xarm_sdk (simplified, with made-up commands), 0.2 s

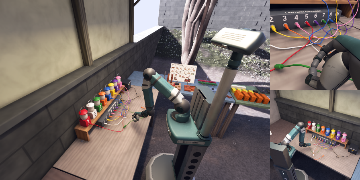R 431 -173 831, 48 22 -85, 42 -91 0, 0, tips 19 36 107, 20 50 108, 7 45 64. Base. Camera 374 784 1752, 4 -86 -51, -100 -6 2
arm.set_servo_cartesian([431.0, -173.3, 831.2, -180.0, -31.8, 25.1])
arm.set_gripper_position(0)
arm.move_thumb(19.2, 36.1, 106.7)
arm.move_index(20.3, 49.9, 108.0)
arm.move_middle(6.8, 45.1, 64.4)
base.move(0.0, 0.0, 0.0)

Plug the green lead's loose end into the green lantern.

arm.set_servo_cartesian([407.2, -187.1, 803.1, -180.0, -31.8, 21.6])
arm.move_thumb(18.0, 40.0, 105.0)
arm.move_index(20.5, 45.7, 105.3)
arm.move_middle(6.8, 44.1, 65.4)
base.move(0.2, 0.0, 0.0)
